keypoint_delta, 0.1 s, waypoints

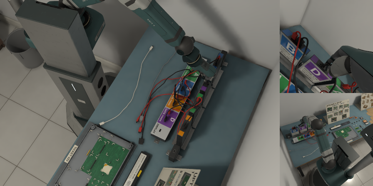R 194 1263 691, -6 100 0, 90 5 -43, 0, tips 10 57 118, 14 72 128, 7 45 63. Base. Camera 1431, -7 89 45, 100 7 0

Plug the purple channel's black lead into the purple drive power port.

R501523503485498505485501506t511530476i515432460m500500500 B500500500
